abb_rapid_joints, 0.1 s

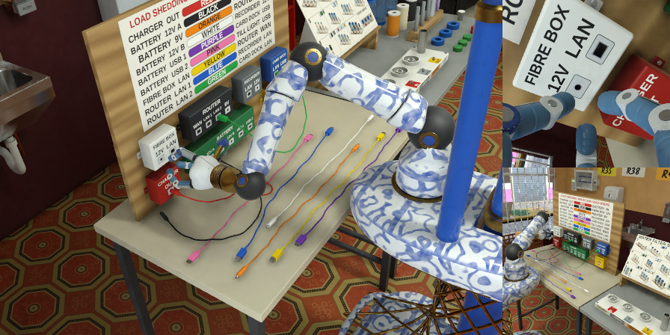R joints -16 57 49 104 41 -88 133, 592 364 178, 99 1 -15, -15 1 -99, 23, tips 0 -19 147, 17 10 147, -17 10 147. Torso joints 558. Base. Camera -273 1089 975, 52 -61 -60, -80 -60 -8
MoveAbsJ [-15.9,57.4,48.8,104.5,41.0,-88.1,133.0], vmax, fine, tool0;
g_MoveTo 23.2;
Set_thumb [0.0,-19.3,146.6];
Set_index [17.3,9.8,146.9];
Set_middle [-16.9,10.0,146.9];
Set_torso [558.0];
Set_base [0.0,0.0,0.0];

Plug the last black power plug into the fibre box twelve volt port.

MoveAbsJ [-16.1,56.9,49.4,105.8,42.2,-88.9,133.0], vmax, fine, tool0;
g_MoveTo 14.6;
Set_thumb [0.0,-15.3,144.6];
Set_index [10.3,5.8,143.9];
Set_middle [-10.9,6.0,143.9];
Set_base [0.1,0.0,0.0];
